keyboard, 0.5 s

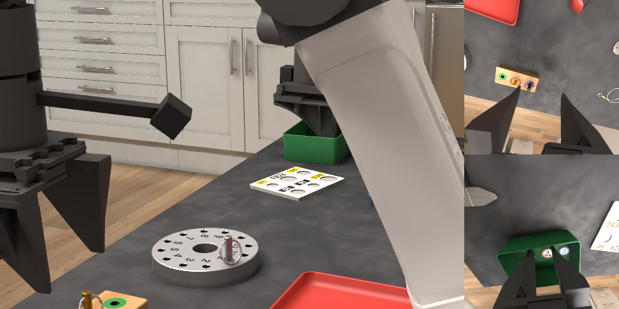R 157 340 1208, -4 100 1, -39 0 -92, 31. L -133 246 554, 0 100 -1, -35 -1 -94, 75. Camera 1169, -1 29 96, 100 3 0

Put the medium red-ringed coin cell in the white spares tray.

R> d4 f7 s1
